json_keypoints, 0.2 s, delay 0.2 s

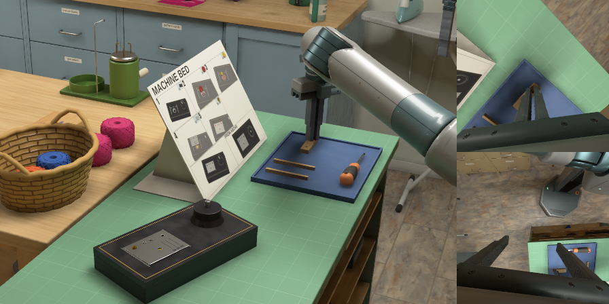R 364 -339 295, 0 0 -100, 0 100 0, 128. L 641 -140 33, 0 0 -100, -46 -89 0, 8. Base. Camera -193 1541 843, 50 -76 -42, -83 -56 3
{"right": {"points": [363.9, -338.8, 414.6, 363.6, -412.7, 294.6, 363.7, -264.7, 294.7]}, "left": {"points": [641.8, -140.3, 152.7, 635.1, -152.1, 32.7, 647.8, -127.6, 32.7]}, "base": [0.0, 0.0, 0.000]}

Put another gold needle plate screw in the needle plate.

{"right": {"points": [363.8, -338.7, 414.6, 363.7, -412.7, 294.6, 363.7, -264.7, 294.6]}, "left": {"points": [641.8, -140.2, 163.8, 636.9, -148.9, 43.8, 646.1, -131.1, 43.8]}, "base": [-0.1, -0.1, 0.000]}
